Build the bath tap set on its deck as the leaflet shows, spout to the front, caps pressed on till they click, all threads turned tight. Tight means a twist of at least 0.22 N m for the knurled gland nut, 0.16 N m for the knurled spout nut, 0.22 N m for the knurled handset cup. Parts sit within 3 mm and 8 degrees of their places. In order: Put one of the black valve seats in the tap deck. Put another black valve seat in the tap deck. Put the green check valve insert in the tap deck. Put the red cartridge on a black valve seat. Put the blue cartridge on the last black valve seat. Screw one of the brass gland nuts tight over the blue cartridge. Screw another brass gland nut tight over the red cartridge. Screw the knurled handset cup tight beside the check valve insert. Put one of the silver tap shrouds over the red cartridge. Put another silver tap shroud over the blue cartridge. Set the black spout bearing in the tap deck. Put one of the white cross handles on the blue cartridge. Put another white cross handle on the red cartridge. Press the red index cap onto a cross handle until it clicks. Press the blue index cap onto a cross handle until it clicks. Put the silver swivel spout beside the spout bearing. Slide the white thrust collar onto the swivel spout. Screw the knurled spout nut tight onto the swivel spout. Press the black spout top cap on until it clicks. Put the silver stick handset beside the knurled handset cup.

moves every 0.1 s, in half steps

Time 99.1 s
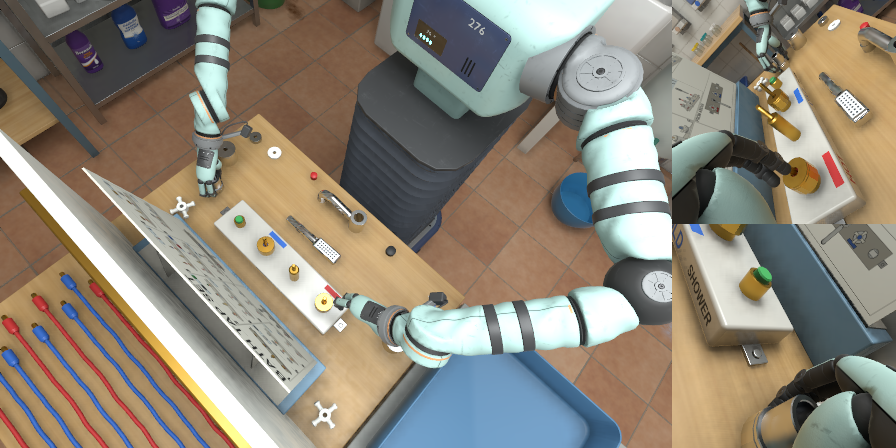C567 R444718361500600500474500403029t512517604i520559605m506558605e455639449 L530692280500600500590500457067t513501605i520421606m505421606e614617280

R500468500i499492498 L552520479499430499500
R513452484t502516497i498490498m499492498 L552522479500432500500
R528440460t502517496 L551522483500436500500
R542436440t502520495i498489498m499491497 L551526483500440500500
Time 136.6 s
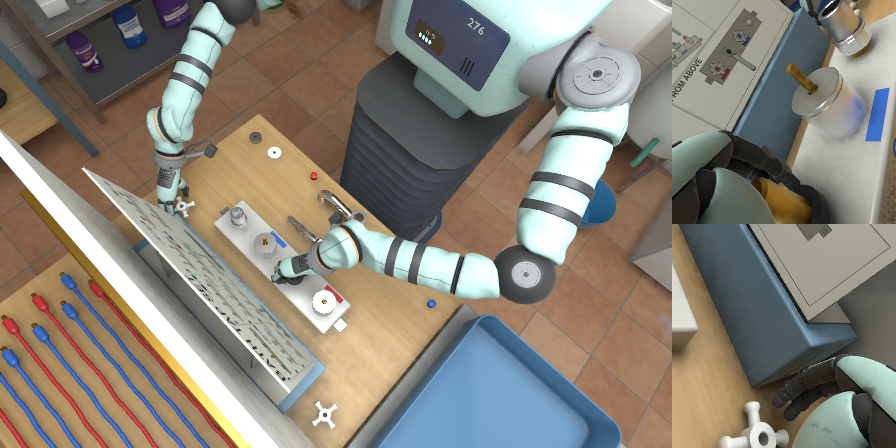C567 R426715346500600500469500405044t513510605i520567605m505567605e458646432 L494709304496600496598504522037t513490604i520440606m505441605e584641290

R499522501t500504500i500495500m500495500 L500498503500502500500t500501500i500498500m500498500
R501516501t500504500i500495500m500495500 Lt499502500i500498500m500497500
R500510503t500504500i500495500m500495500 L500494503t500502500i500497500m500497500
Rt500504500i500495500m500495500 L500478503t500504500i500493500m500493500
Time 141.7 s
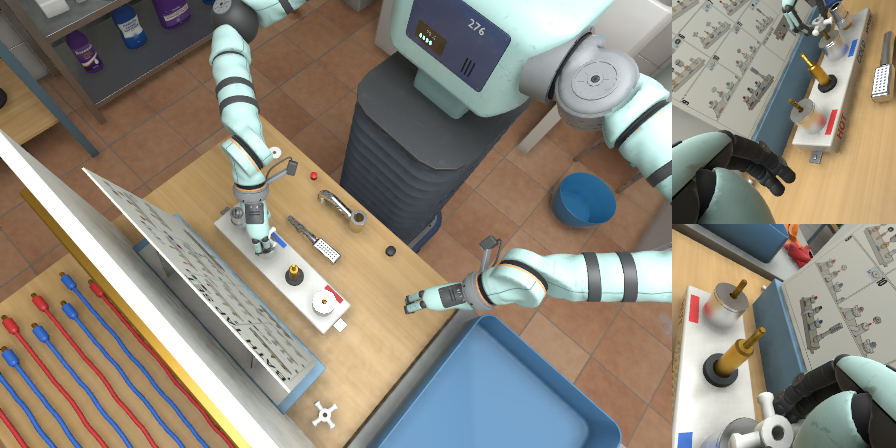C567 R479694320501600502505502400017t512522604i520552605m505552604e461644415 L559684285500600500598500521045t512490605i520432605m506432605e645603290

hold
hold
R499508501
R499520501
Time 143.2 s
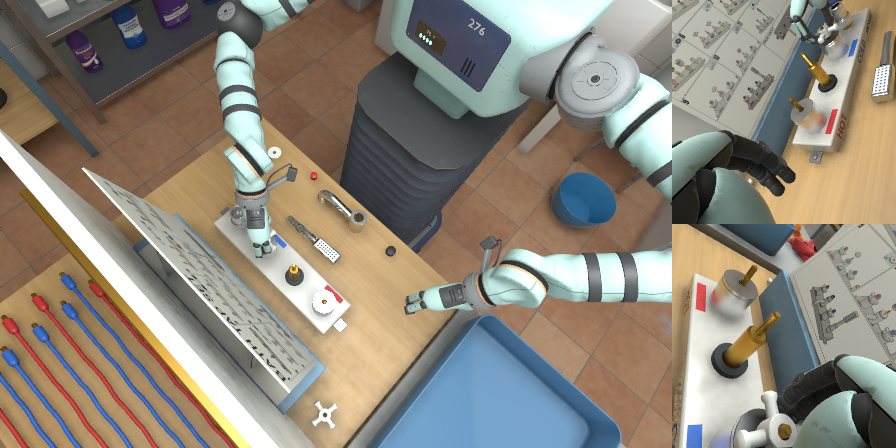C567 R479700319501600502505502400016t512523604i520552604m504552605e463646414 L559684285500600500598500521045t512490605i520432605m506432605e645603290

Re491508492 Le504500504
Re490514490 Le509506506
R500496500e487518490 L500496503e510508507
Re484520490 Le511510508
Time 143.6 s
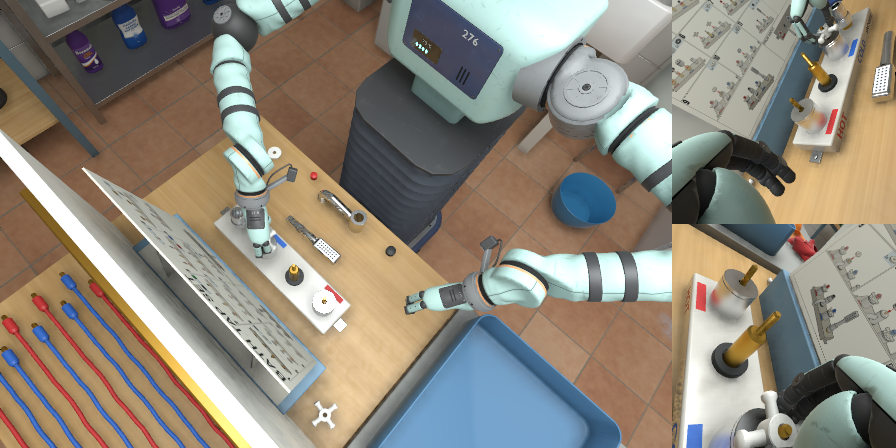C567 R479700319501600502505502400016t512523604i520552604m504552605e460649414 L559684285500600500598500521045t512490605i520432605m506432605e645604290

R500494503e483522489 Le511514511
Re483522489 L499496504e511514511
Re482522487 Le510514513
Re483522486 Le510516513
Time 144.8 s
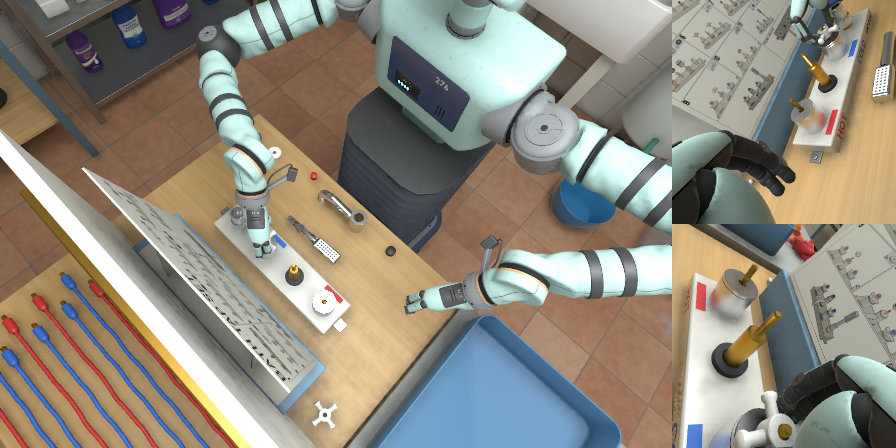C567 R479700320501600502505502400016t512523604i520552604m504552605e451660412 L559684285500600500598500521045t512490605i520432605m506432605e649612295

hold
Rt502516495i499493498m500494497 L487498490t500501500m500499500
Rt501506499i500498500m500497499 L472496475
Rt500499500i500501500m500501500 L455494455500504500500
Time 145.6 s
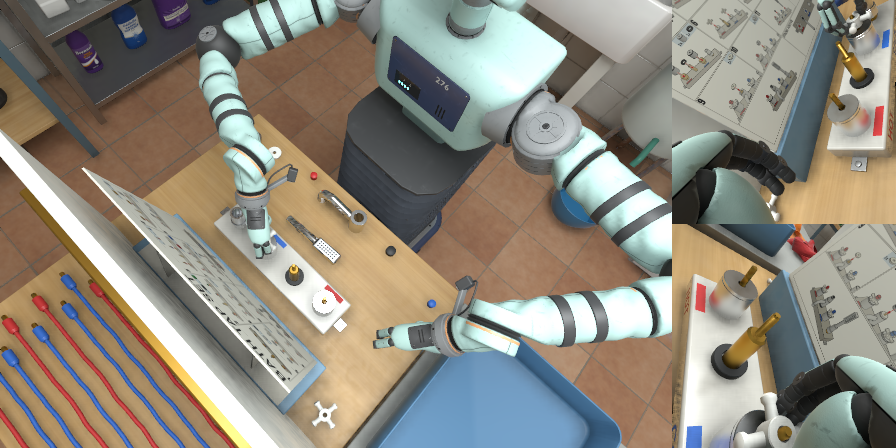C567 R479700319501600502505502400022t512519604i520555605m505554605e451660412 L542683267500600501599499513046t512490605i520432605m506431605e634622283

R500460506t501493500i500509500m500511500 L430508428497514500500
R507444521500496500500t501495500m500510499 L432516430497514500500e421538469
R516438541500492500500t500498500 L433522431499516501500
R529460565499482499500m501501500 L436532434496516501500
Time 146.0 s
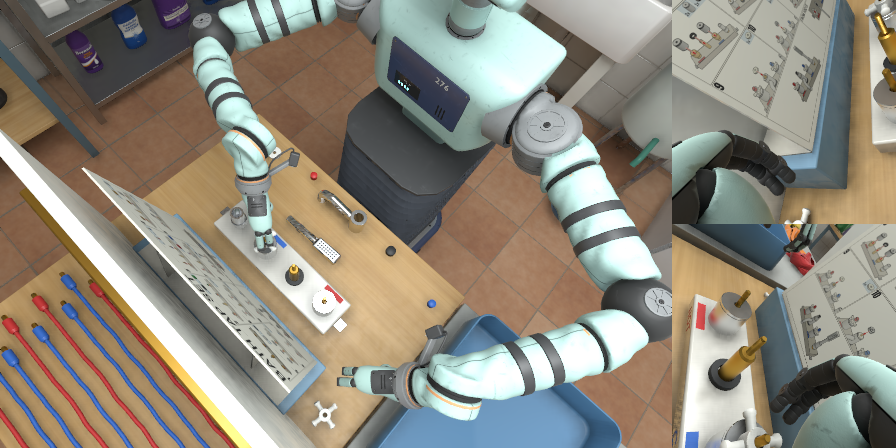C567 R481689323501600502508502400037t513514604i520563605m505565605e448653414 L527686250501600501600499501046t512490605i520432605m506431605e616631276

R540490585499472499500 L439544437496514501500
R541510589501466499500 L446558444497514500500
R539518583501464499500m500499500 L456572454497512500500
R536522578500464500500 L472576469497508500500
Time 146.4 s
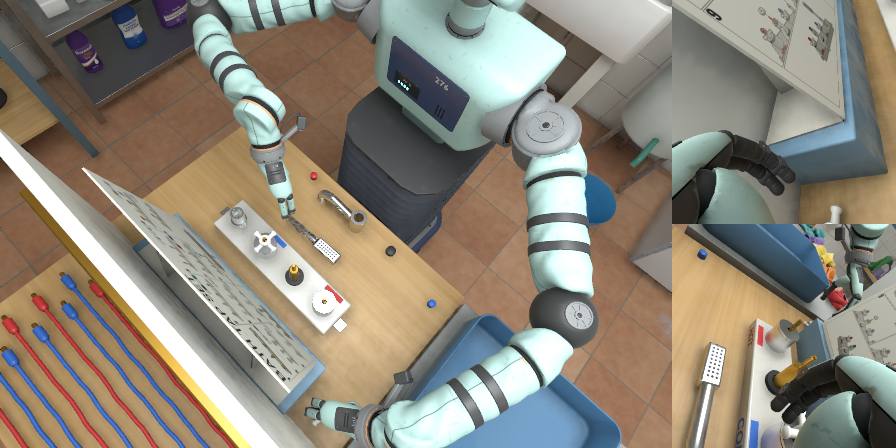C567 R489689341501600501531501405037t512515604i520564605m506564605e446653428 L515699237500600501599500490046t512490605i520432605m506431605e596644275

R534526576500464500500 L484570485497506500500
R534532573500464500500 L494552494497504500500
R534536573499464499500 L499532499
R536542575499464499500 L501516501
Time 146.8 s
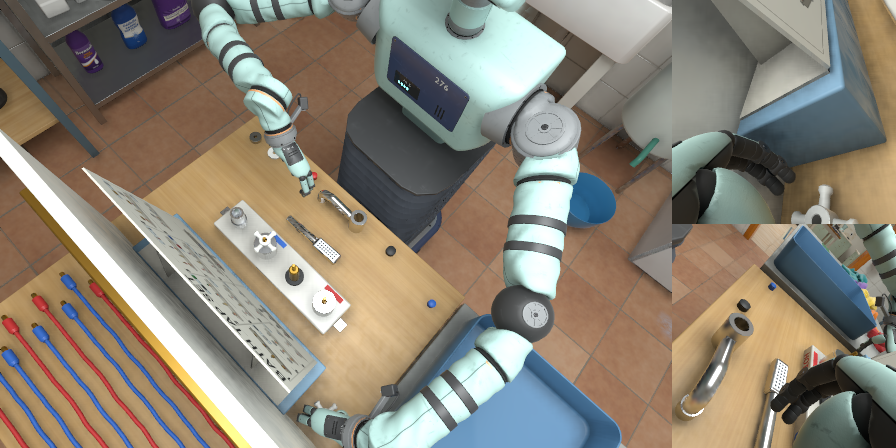C567 R497696357500600500556500417036t512515604i520564605m505564605e446656440 L513711234500600500599500486046t512490605i520432605m506431605e587652277

R533550575500466500500e513530538
R529554565501472499500e514534531 L501498504499500501500
R523552551501478499500e514532523
R514544531500486500500
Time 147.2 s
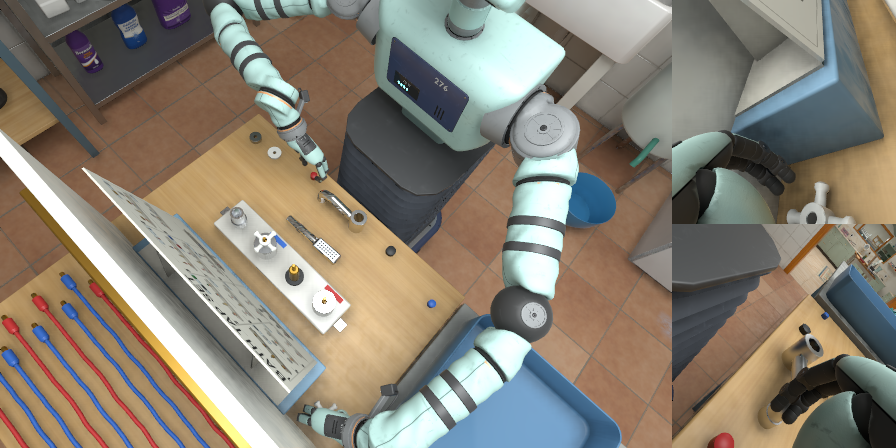C567 R503708370500600500572500431036t512515604i520564605m505564605e450662450 L513712234500600500599500486046t512490605i520432605m506431605e588653277

R506532517500494500500
R501516507
hold
hold
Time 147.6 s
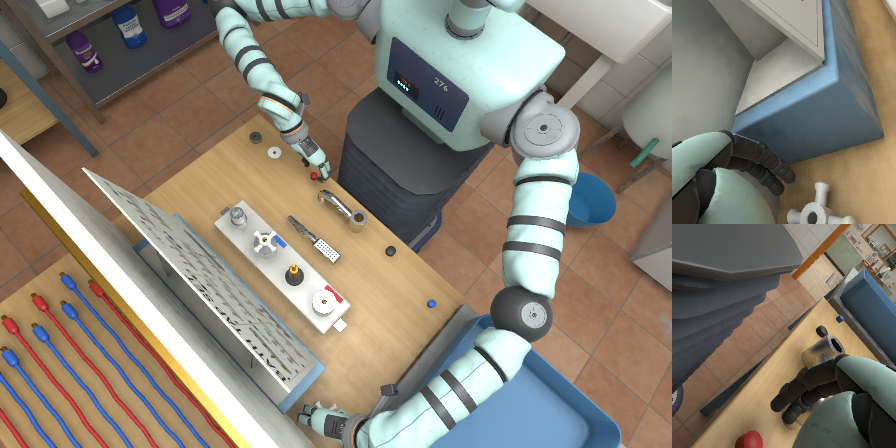C567 R504712372500600500574500433036t512515604i520564605m505564605e451665451 L513712234500600500599500486046t512490605i520432605m506431605e588653277

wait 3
L501496504
hold
hold
L500508503t500497500i500503501m500503500
L500518503t500495500i500505501m500505500
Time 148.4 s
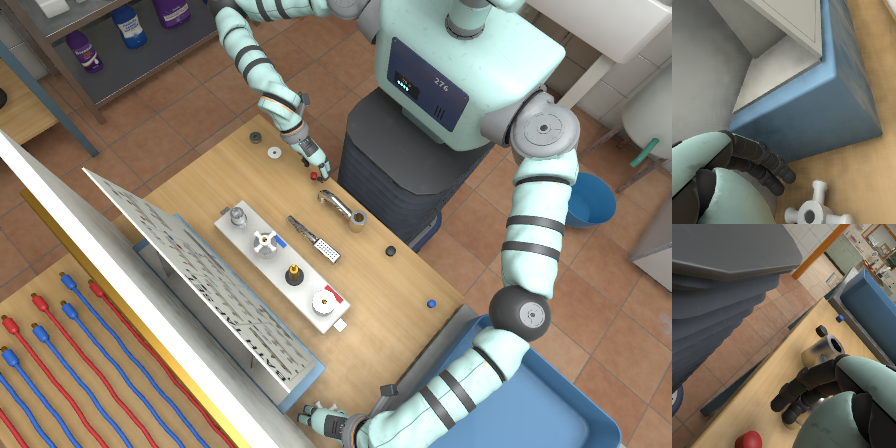C567 R504712372500600500574500433036t512515604i520564605m505564605e451665451 L513714234500600500599500486044t512489605i520433605m506432605e587653277

L500522506m500505500
L500520506t500495500i500505500m500505500
L501514504t500496500i500507500m500505500
L501508504t500496500i500507500m500505500
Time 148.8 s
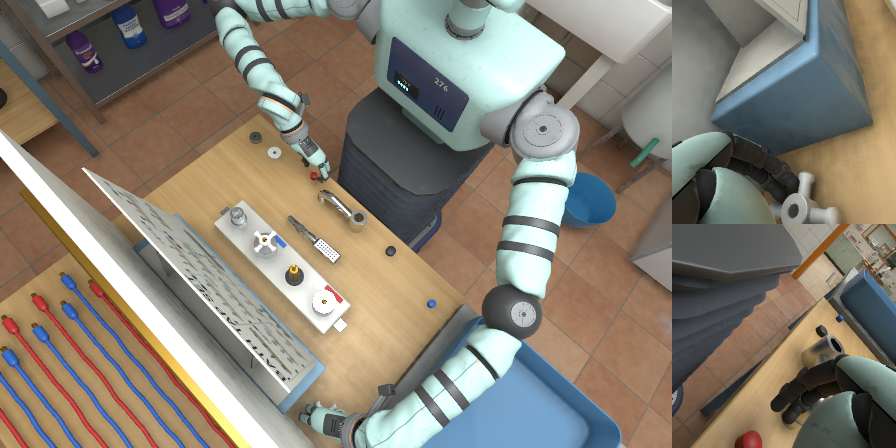C567 R504712372500600500574500433036t512515604i520564605m505564605e451665451 L513718234500600500599500486032t513484605i520440606m506439605e586656279

Lt500496500i500507500m500505500
L500498503t500496500i500507500m500505500
Lt500495500i500507500m500505500
Lt500501500i499502499m500505500
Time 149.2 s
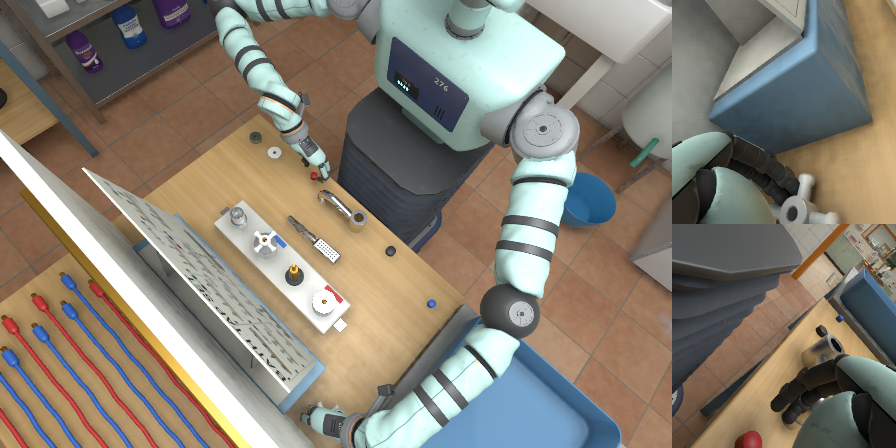C567 R504712372500600500574500433036t512515604i520564605m505564605e451665451 L513718234500600500599500486025t512482605i521446606m506444606e585656279

Lm500506500
Lt500494499i499505499m499502499
Lt501484497i499509498m499503498
L501494504t502477494i499512497m499506497
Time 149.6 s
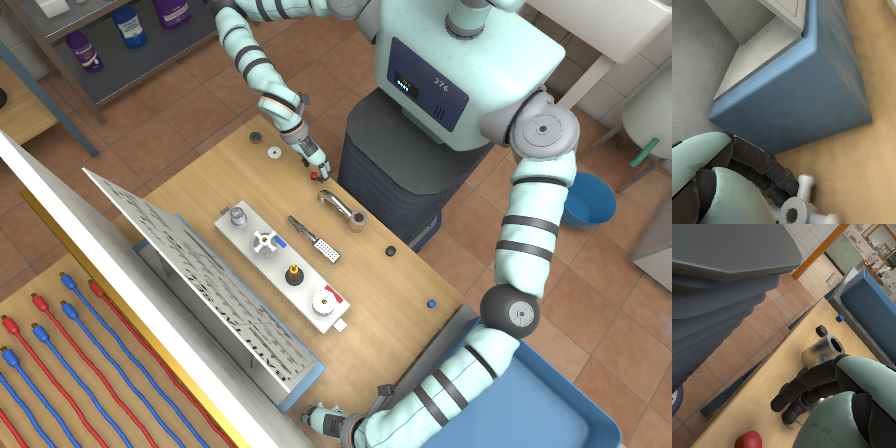C567 R504712372500600500574500433036t512515604i520564605m505564605e451665451 L513718234500600500599500486022t512481605i520447606m505445605e585656279

L501480507t502476493i498512496m500509496
L503460508i498512496e517474491
L516440521500498500500
L530428538500496500500i499513496
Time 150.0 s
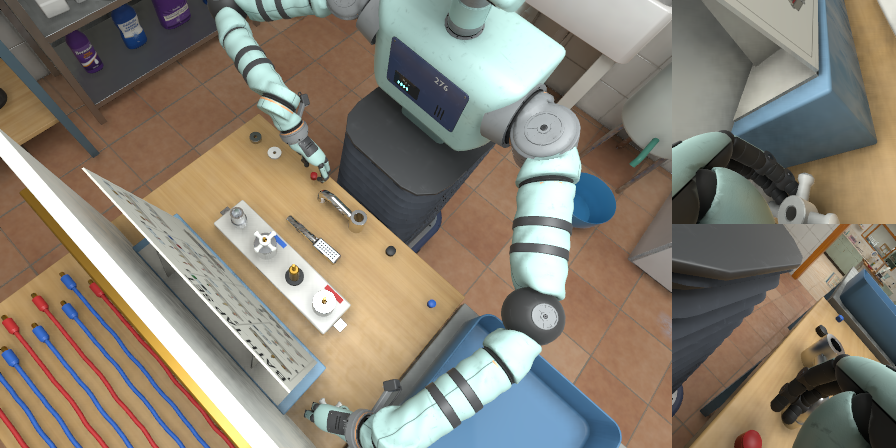C567 R504712372501600500574500433036t512515604i520564605m505564605e451665451 L515709237500600499599500487021t512480604i519448606m506445605e591650276

L540432556500494500500
L544442572501494499500
L544450583501494499500
L537456588501492499500
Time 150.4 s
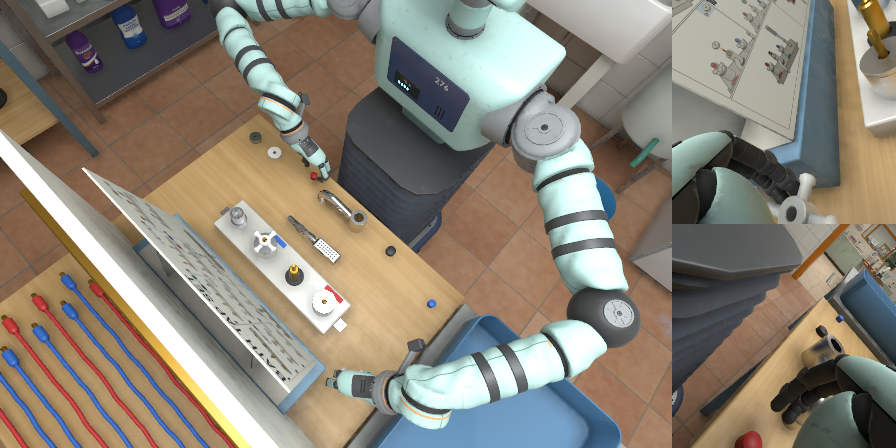C567 R504712372501600500574500433036t512515604i520564605m505564605e451665451 L524697253500600499600500493021t511480604i521448606m507445605e611638275

L527458592503492500500
L517460596503492500500
L500462596500492500500t504478493i498511496m498510496e521462507
L482464595500494500500
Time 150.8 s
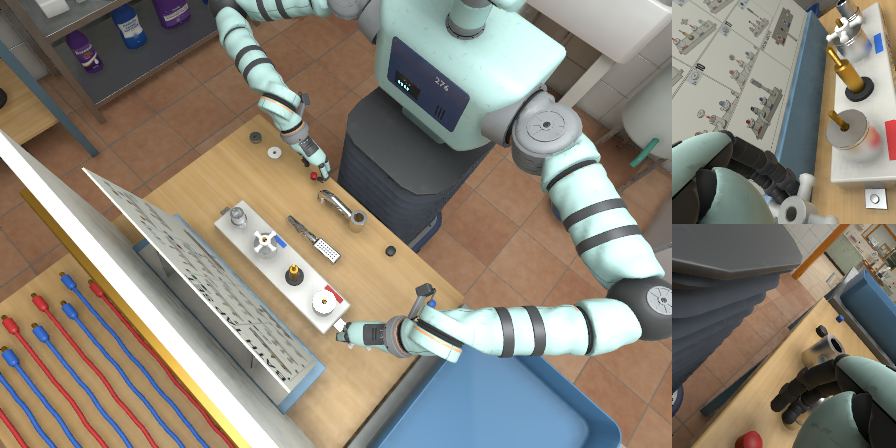C567 R504712372500600500574500433036t512515604i520564605m505564605e451665451 L526689273500600499600500499021t511480604i520448606m506445605e620629276

L461466588503494500500
L445470578503494500500
L438482560501494499500
L441496540
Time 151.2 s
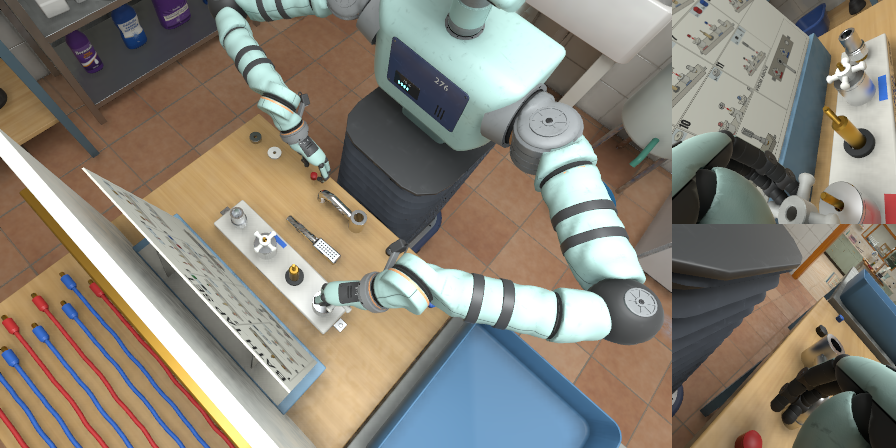C567 R504712372500600500574500433036t512515604i520564605m505564605e451665451 L514685287501600500600499503021t512480604i520448606m506445605e610628275

L460510523
L482518513
hold
L500502503
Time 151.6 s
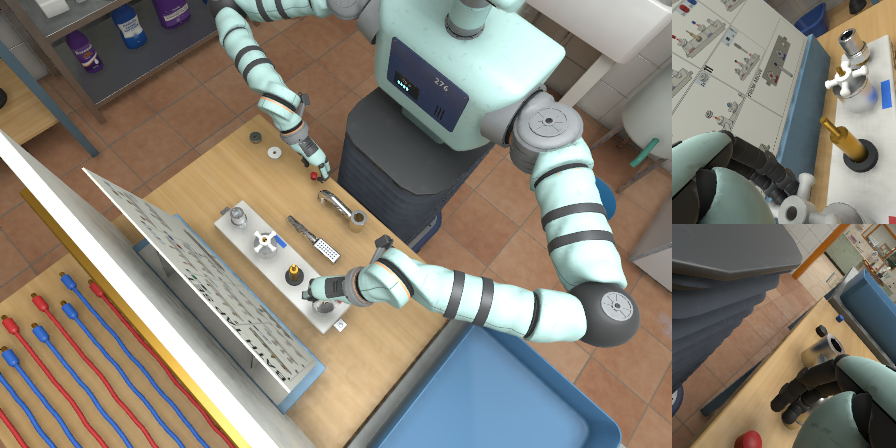C567 R504712372500600500574500433036t512515604i520564605m505564605e451665451 L511687289501600500600499503021t512480604i520448606m506445605e604630274

hold
hold
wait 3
L499498501
hold
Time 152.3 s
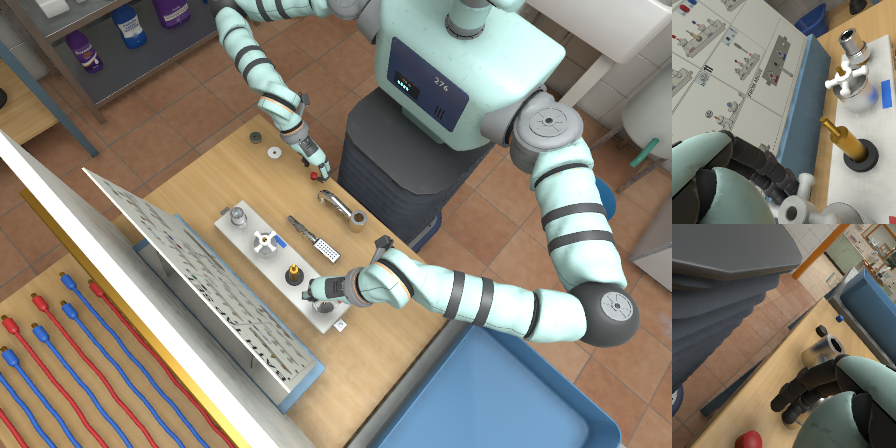C567 R504712372500600500574500433036t512515604i520564605m505564605e451665451 L511688289501600500600499503021t512480604i520448606m506445605e604630274

L500498503
hold
hold
L499508504503496500500
L497520503506492500500
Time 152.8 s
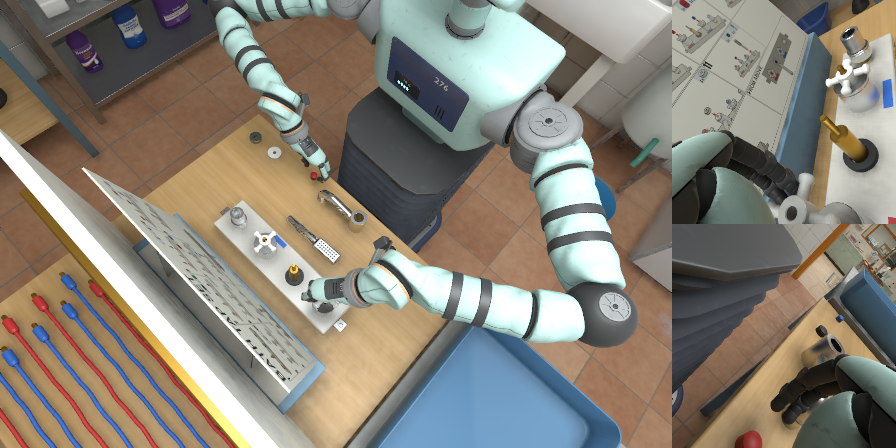C567 R504712372500600500574500433036t512515604i520564605m505564605e451665451 L510689289501600502600499506021t512480604i520448606m506445605e603631274

L499522501506494500500
L500520503
L499514504
L499508504
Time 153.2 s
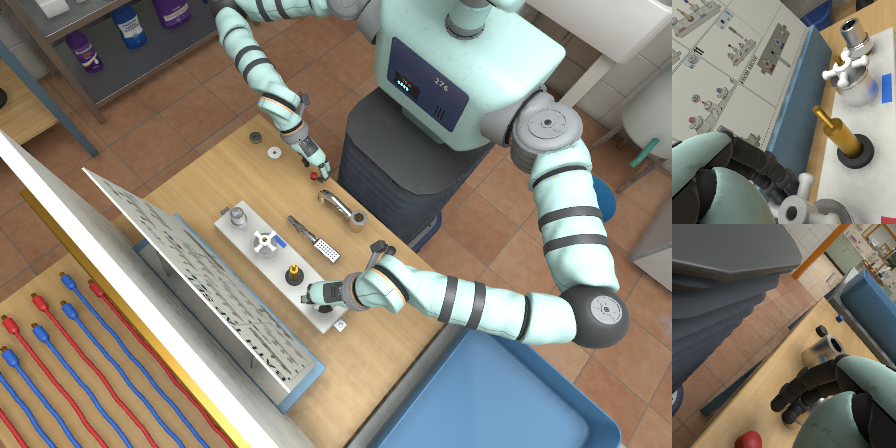C567 R504712372500600500574500433036t512515604i520564605m505564605e451665451 L510693289501600504600499507021t512480604i520448606m506445605e603634274

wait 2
L500498503
hold
L500500503
L500510503
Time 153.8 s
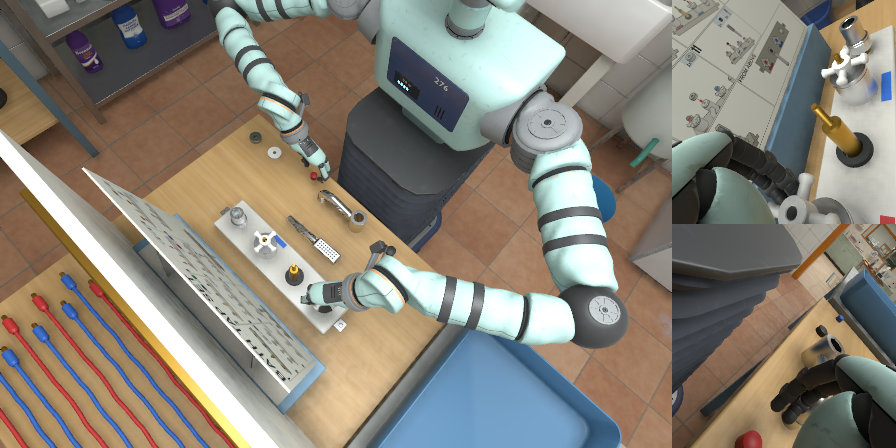C567 R504712372500600500574500433036t512515604i520564605m505564605e451665451 L510694289500600504600499507021t512480604i520448606m506445605e603634274

L500518503
L500520503
L500520503
L501516504
